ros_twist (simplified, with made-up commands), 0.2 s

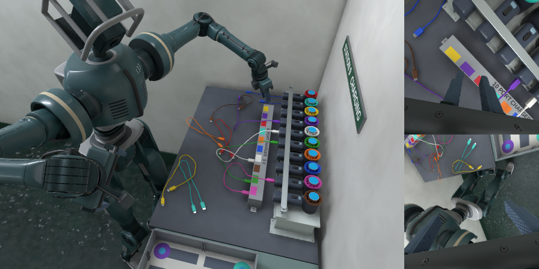R 355 -313 469, -28 52 -81, 14 -81 -57, 110. L 419 546 171, 26 21 -94, 77 -64 7, 28. Base. Camera 753 -563 1012, -38 61 -69, 85 52 -1

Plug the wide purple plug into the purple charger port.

right_twist: {linear: {x: 0.000, y: 0.000, z: 0.000}, angular: {x: 0.00, y: 0.00, z: 0.00}}
right_gripper: {position: 0.110}
left_twist: {linear: {x: -0.119, y: 0.150, z: -0.045}, angular: {x: 0.02, y: -0.07, z: 0.93}}
left_gripper: {position: 0.028}
cmd_vel: {linear: {x: 0.000, y: 0.000}, angular: {z: 0.00}}
